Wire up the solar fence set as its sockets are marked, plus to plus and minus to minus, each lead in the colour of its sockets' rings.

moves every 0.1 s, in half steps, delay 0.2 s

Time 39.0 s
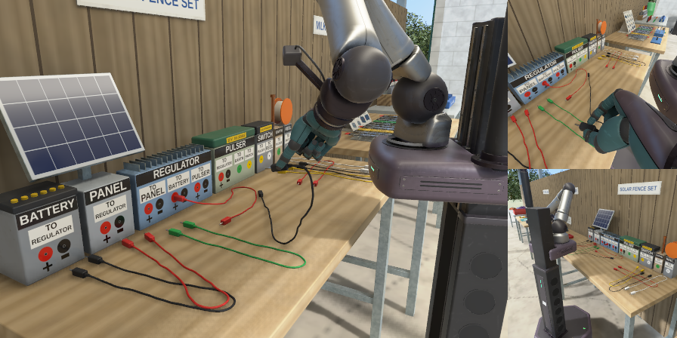C516 R519545426445582515527500596001t515536624i516559625m507545562r490543556l478542551e542454461

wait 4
R501498504
hold
hold
hold
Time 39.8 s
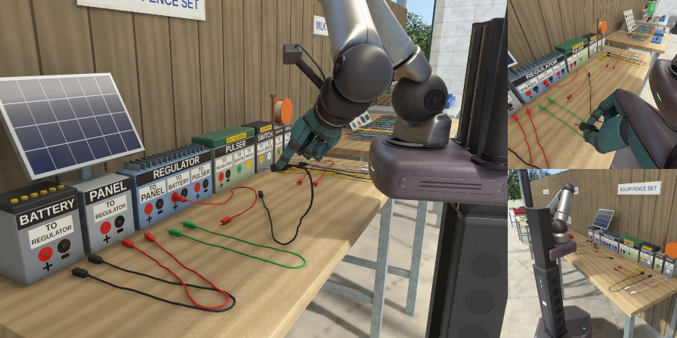C516 R518545424445582515526500596001t515536624i516559625m507545562r490543556l478542551e543453460

hold
R506486501
R508470501
R512442498e548462505
R515418496e567450508
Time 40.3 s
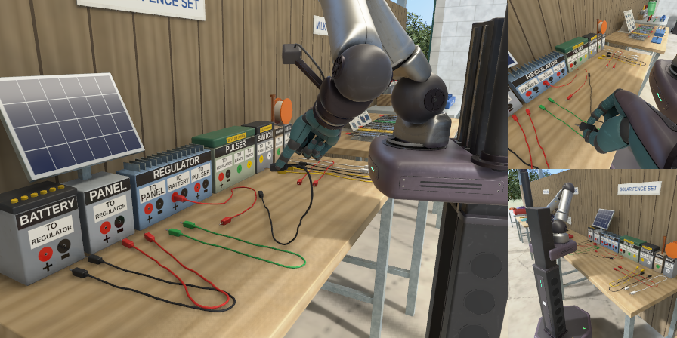C516 R518544425445582515526500596001t515536624i516559625m507545562r490543556l478542551e543453460

R518394493501500504500e580448513
R521382494502500506500e586450516
R516386498502500506500e587456513
R508410501502500506500e569468509
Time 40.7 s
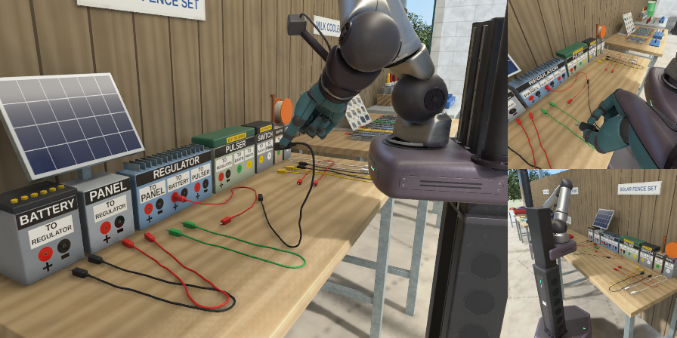C516 R520532424444582515526500596001t515536624i516559625m507545562r490543556l478542551e553446462

R496482508503502508500
R483554514503502508500
R474608518503502508500
R469626519501500507500
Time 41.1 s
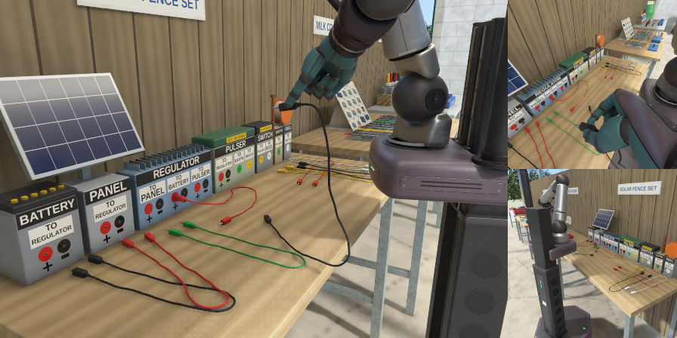C516 R522517423441579516527500596001t515536624i516559625m507545562r490543556l478542551e564440464

R471630521501500507500
R473630521501500507500
R473630521501500507500
R475628520501500507500
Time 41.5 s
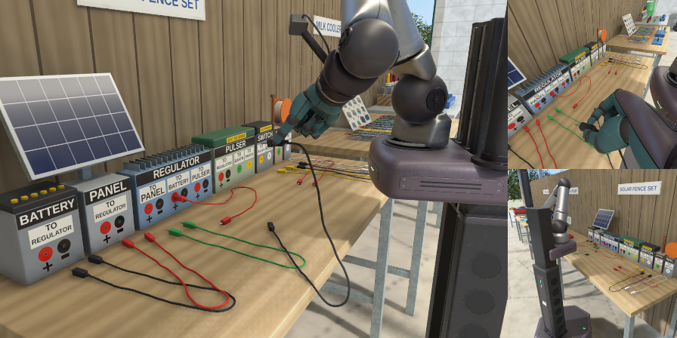C516 R516536426438576518527500596001t515536624i516559625m507545562r490543556l478542551e553446459

R472628520502500506500
R474628518502500506500
R474628518502500506500
R475628517501500507500
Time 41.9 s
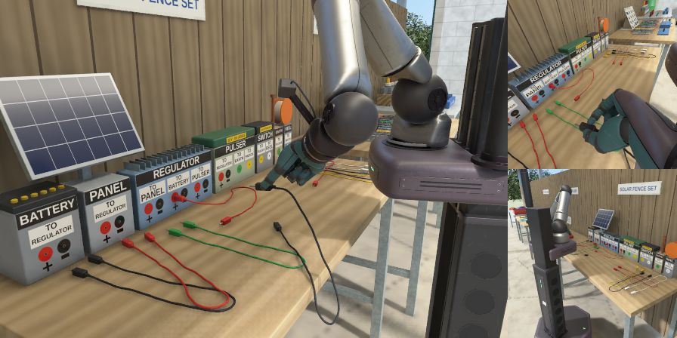C516 R511559430435573519528500596001t515536624i516559625m507545562r490543556l478542551e540458451

R480628516e443602461
R486626514
R493612508
R499592506
